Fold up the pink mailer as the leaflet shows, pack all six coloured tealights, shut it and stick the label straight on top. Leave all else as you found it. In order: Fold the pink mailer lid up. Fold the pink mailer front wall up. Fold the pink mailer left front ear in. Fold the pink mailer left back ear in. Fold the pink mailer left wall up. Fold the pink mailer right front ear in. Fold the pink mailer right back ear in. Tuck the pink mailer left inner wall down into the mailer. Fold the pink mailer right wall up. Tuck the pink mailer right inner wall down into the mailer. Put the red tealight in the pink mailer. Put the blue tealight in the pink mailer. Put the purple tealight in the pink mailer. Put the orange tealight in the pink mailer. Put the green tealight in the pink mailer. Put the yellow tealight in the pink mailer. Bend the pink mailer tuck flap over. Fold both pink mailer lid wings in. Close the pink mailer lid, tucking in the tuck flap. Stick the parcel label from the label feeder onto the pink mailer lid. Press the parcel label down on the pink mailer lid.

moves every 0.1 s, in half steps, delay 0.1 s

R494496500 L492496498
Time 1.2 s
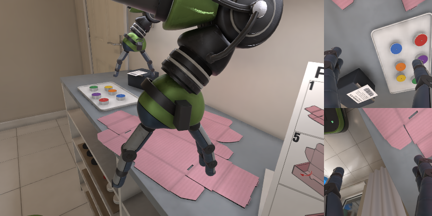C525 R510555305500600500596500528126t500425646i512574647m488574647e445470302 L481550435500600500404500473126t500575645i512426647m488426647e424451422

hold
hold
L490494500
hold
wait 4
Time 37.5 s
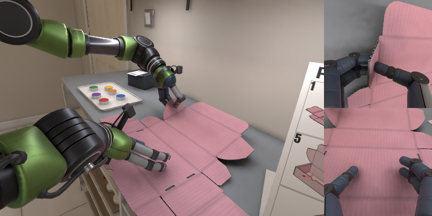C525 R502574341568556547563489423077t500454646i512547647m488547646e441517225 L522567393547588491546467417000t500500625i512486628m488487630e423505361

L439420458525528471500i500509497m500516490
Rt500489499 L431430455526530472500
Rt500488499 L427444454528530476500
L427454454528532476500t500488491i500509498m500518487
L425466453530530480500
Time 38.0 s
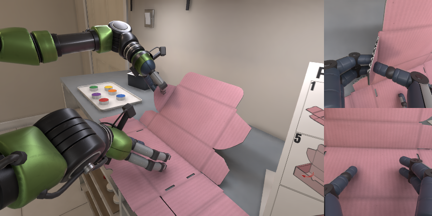C525 R502574341568556547563489423079t500451645i512547647m488547646e442517225 L510553385562578495523476406000t500500624i512486628m488486632e407514350

L426476451533530483500
L428486452535528487500
L431494455537528488500
Rt500491500 L442502463534530491500t500489492m500519485
L452506474532534492500
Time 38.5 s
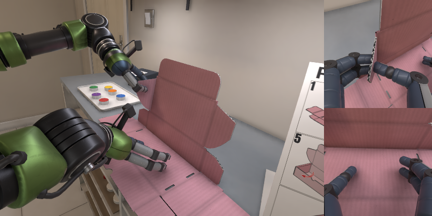C525 R502574341568556547563489423080t500450645i512547647m488547646e442517225 L497550376571570500502498400000t500499624i512486629m488486632e393518339

L460508480530536493500
L465508483530538493500
L468510486531538496500
Rt500492500 L471510485532536497500
L473512487532536497500
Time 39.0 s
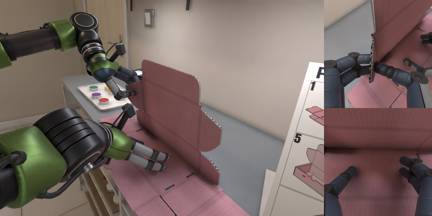C525 R502574341568556547563489423080t500451646i512547647m488547646e441517225 L490551372575566497479520404000t500500625i512485629m488487632e387519334

R499514494 L474512488532534497500
R496504482 L482508491523524500500
R498492463 L488504493514514501500
R520490435
R544490410t500497499
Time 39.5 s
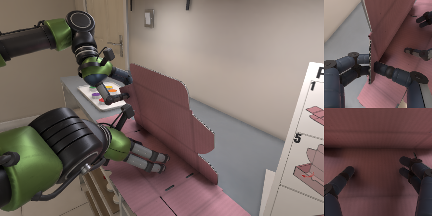C525 R502574338568557546563488423086t500444646i512547647m488547646e441517224 L486553371576565495464535414000t500499625i512485629m488487631e385519332

R566490394t500503500
R571492388t500507500 L501502498500500503500
R575494386t500507500 L500504500
R576494387t500505500
R576496387
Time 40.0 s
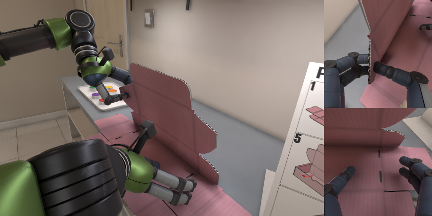C525 R515573317568558546563486424081t500449645i512547647m488547646e429515221 L486552370576565495463536414000t500499625i512485629m488487631e385519332

R574494393499502502500 Lt500490492m500518485
R567492415494506511500
R558490441486510522500
R550490461481514531500
R549490469478516536500 L500504500
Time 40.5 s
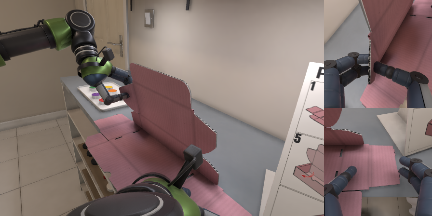C525 R528571300565563542562488423080t500451645i512547647m488547646e424515232 L486552370576565495463536414000t500500624i512485629m488487631e385519332

R547490471478518539500
R545490474478518536500
R530492480485514526500
hold
R505498494
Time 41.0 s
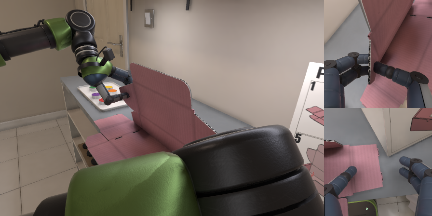C525 R537570295552581526556491418079t500451645i512547647m488547646e436518237 L486552370576565495463536414000t500500624i512485629m488487631e385519332

hold
hold
hold
R506504495495502506500
R514510491493506512500 Lt500490493i500510497m500518484
R514522491493506512500
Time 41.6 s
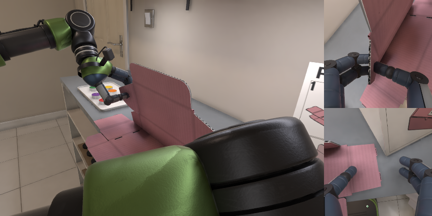C525 R537571294550583525556491417079t500451645i512547647m488547646e437518238 L486552370576565495463536414000t500500624i512485629m488487631e385519332

R509532494 L500504500503500502500
R502528497 L496506499510508503500
L491510496522518501500
L489512494530526503500
L488512493535528504500
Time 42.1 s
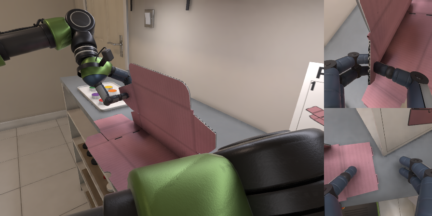C525 R539574293547586522554492416080t500451645i512547647m488547646e441519239 L485553370576565495460540418000t500500624i512485629m488488630e385519332

L489512494535530504500
Rt500501501 L489514494536530502500t500490494i500511497
L490514493538530504500
L490514493539528505500
L493512492540528503500
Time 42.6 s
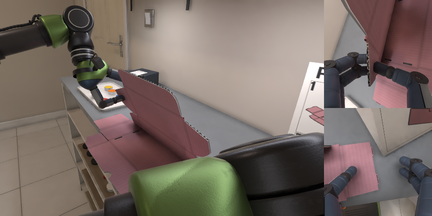C525 R539574293546586522554493416079t500451645i512547647m488547646e441519239 L482554369574567495445557439000t500499624i512484630m488488630e383519330

L494512491540528503500
L496512492540528503500
L496512492540528503500
L497512490540526503500
L497512490540526503500
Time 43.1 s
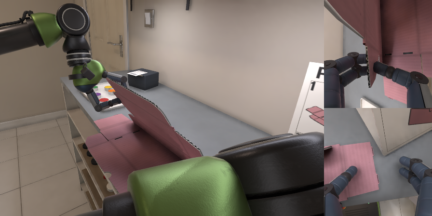C525 R539574293546586522554493416078t500452646i512547647m488547646e441519239 L480556368573568499435569467000t500500624i512484630m488488630e380519328

Rt500499500 L497512490540526503500
L497512490538526504500
L500510493530518503500
hold
L504506498509504502500t500491495m500519484
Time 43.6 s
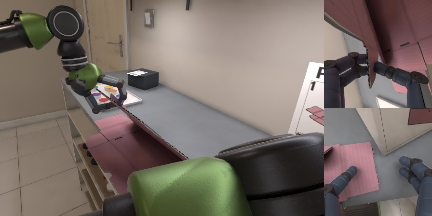C525 R539574293546586522554493416078t500452645i512547647m488547646e441519239 L479558366572569503431572496000t500500624i512485630m488488630e375519326

L506504499
Rt500498501
hold
L506504499
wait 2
Rt500497500
hold
L507504500500498503500
L510498503490496507500
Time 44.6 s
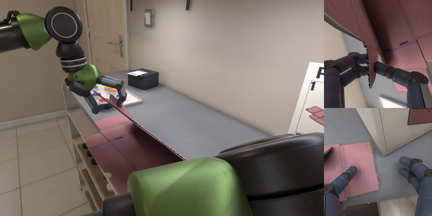C525 R539574293546586522554493416078t500452646i512547647m488547646e441519239 L479558366572569503431572500000t500500625i512485630m488488630e375519326

L517494508476496515500
L521488511465494519500
L523486513463494522500
Rt500497500 L518490509471496518500
hold
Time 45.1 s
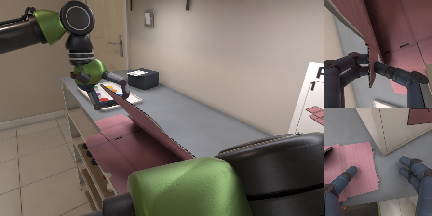C525 R539574293546586522554493416078t500452646i512547647m488547646e441519239 L480556368567574494426566488000t500500625i512485630m488488630e383519330

hold
Rt500496500
hold
hold
Lt500494499i500507499m500515492
Lt500510514i500495510m500504504
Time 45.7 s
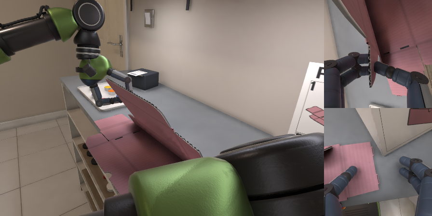C525 R539574293546586522554493416079t500452646i512547647m488547646e441519239 L481555368564576489423561482000t500500625i512485630m488488630e388519333

Rt500496500 Lt500540525i500469519m500474519
Lt500565520i500453516m500451519
Lt500556509i500457507m500447511
Rt500496500 Lt500537497i500472499m500463499
Lt500519495i500485497m500481496
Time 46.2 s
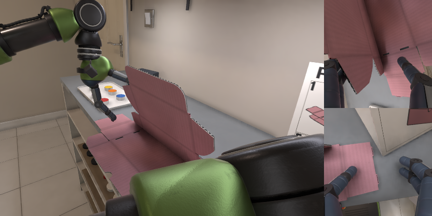C525 R540574293546586522554493416079t500451645i512547647m488547646e441519239 L482556368563577489423561482095t500556651i512443650m488447651e388519333

Li500488497m500489497
Li500489497
Li500492497
L499500502
L482498517502500497500i500500499
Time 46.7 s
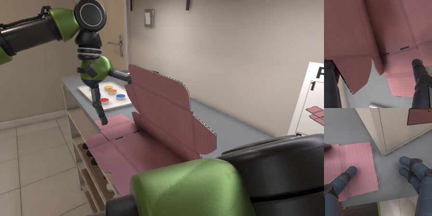C525 R539574293546586522554493416079t500451645i512547647m488547646e441519239 L482556368563577489423561482126t500575646i512421645m488426647e388519333

L462498536505500494500i500501501
L441496553506500489500i500503502
L433496565507500488500i500504502
L429496566510500487500i500505502
L432496566510500487500
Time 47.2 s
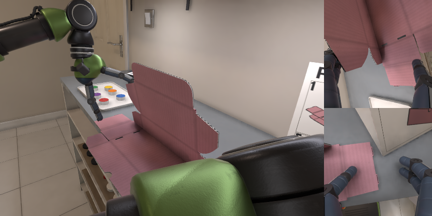C525 R539574293546586522554493416079t500451645i512547647m488547646e441519239 L475555375566574491425565484126t500575646i512422645m488426647e384519331

L448496548i500504501
L468498528
Li500501501
Li500499500
hold
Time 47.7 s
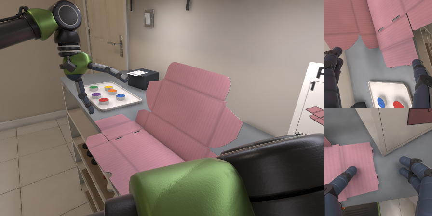C525 R539574293546586522554493416079t500451645i512547647m488547646e441519239 L466555384570571493429569487126t500575646i512427647m488426647e381519328

hold
R484502518494498501500t500489500i500507500m500506500 L501494483498494496500t500493500i500507500m500507500
R470494535492496504500t500479499i500515500m500515500 L501490463495488494500t500488500i500512500m500512500
R461486551491496506500t500472498i500519500m500519500 L502488448492484491500
R457480556492496507500t500475496 L501488443490484490500t500490499i500510499m500510499
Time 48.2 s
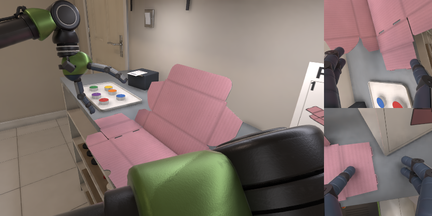C525 R538574295545587522555492417093t500443646i512554647m488553647e441519239 L466554382571570495430570484119t500569646i512433647m488433648e380519327

R459474557495496506500t500491499 L501490440490484487500t500489499i500510499m500510499
R457472556495496506500t500505502 L499494439490484487500t500489500i500511500m500511500
R459474557495496506500t500509503 L499504439490484487500t500488500i500512500m500511500
R459478557494494508500t500507502 L501514440489484489500t500488500i500512500m500512500
R461486558494494511500t500504500 L502522441489484489500t500488500i500512500m500512500
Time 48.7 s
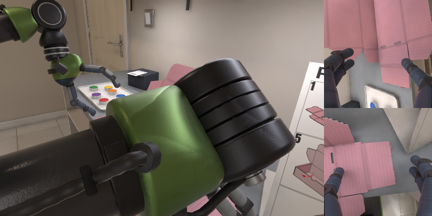C525 R530570306541589518557491418122t500428645i512567647m488567647e443519238 L466553371577564499438574472086t500552646i512449647m488449647e371518319

R461494561493494512500t500502500 L502524441489484489500t500488500i500512500m500512500
R461498561492492514500 L501526440489484489500t500488500i500512500m500512500
R460502562491492516500 L499526439490484487500t500493500i500507500m500507500
R460502562491492516500 L501526440490484487500t500491499i500506499m500507499
R461502564491492516500 L501526440490484487500t500497500i500503500m500503500
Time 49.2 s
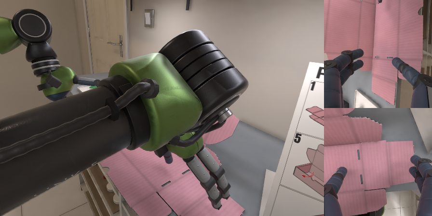C525 R522568318533593515561491422119t500431646i512567647m488567647e448519241 L467557359581558503448575460051t500534646i512466647m488466647e361515315

R463502562491492516500 L501526440489484489500t500493499i500506499m500506499
R463502562491492516500 L501526440489484489500t500483495i500514497m500514497
R461502561493492515500 L501526440489484489500t500497500i500502500m500502500
R461504561493492515500 L501526440489484489500t500505501i500497501m500498501
R464506553492494514500 L501524440489484489500i500494502m500494502
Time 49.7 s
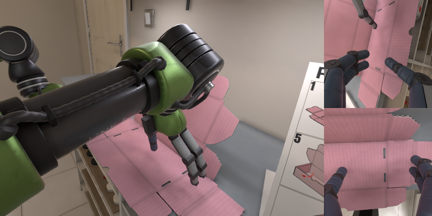C525 R515569331522597510566492425119t500431646i512567647m488567647e455519249 L468562348585552509459576449027t500520643i512477645m488477645e351512315

R472510547494494511500 L498524440490484490500
R481516528497496508500 L499526442490484490500
R489520514 L499528449492486491500
R495524504 L502532464493490492500
R497526500500500500500 L503536480
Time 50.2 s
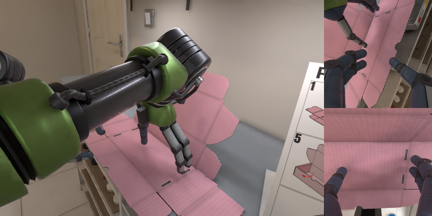C525 R509572339515599507569494428119t500431646i512567647m488567647e459518255 L469568337587547515470574440042t500530645i512471647m488471647e343510322

R498526499 L503540492
R500524497 L503540500
R500522497 L511530509
L519520517
L529510525
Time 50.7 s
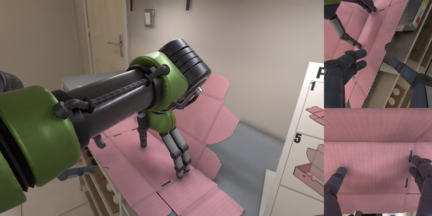C525 R509575339514599509570496428119t500431645i512567647m488567647e460518255 L470575335588545517473574438042t500530645i512471647m488471647e344510325

L531504526
L523502520
Rt500501501
Rt500502501
hold
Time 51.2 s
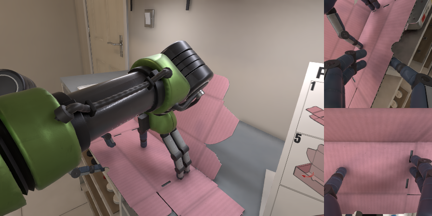C525 R509575339513599509570498428120t500431645i512567647m488567646e460518255 L474576339588545516473574438042t500530645i512471647m488471647e350513323

hold
hold
L502500501
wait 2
Rt500502501 L502484501
L502468501
Rm500499501 L503454502
L506450505
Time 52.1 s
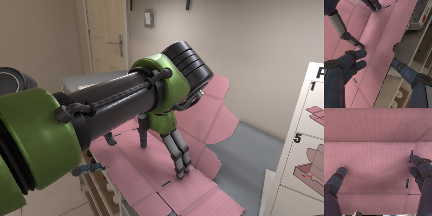C525 R509575339513599510570498428119t500431645i512567647m488568646e460518255 L475574339588546516473574438043t500531645i512471647m488471647e350513323

L513448510t500498500
L519450515
Rt500502501 L524452518t500495500
L529458522t500493499
L533464526t500492499
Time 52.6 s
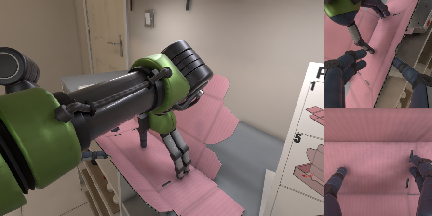C525 R509575339513599509570498428119t500431645i512567647m488568647e460518255 L477565341587546516473574439047t500535646i512471647m488471647e350513322

L538472529t500491499
L541480532t500490499
Rm500498500 L543488533t500490498
L543496536
Rt500503501 L543506536497500500500t500491498
